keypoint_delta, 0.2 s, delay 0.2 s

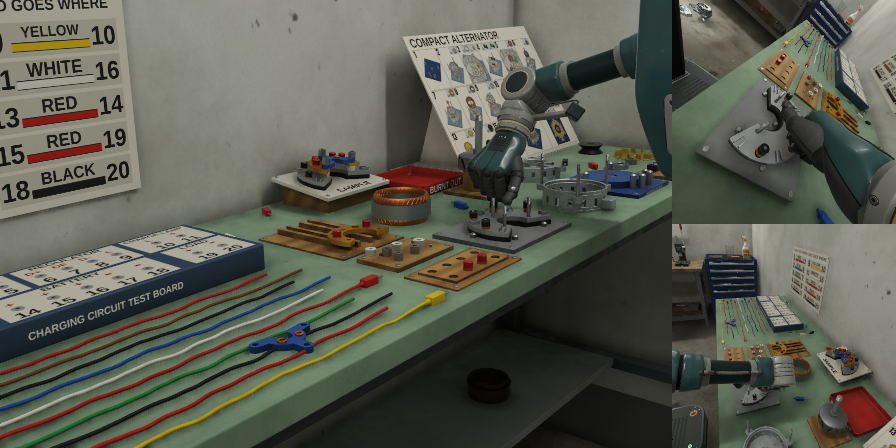R 271 358 1327, 1 100 0, -67 0 -74, 0, tips 55 99 78, 23 47 56, 5 45 53, -12 42 47, -30 43 44. Base. Camera 368, -1 27 96, 100 4 0

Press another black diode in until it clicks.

R502524499500500500500500500t500500500i501503499m500503499r499503500l501501499 B500500500
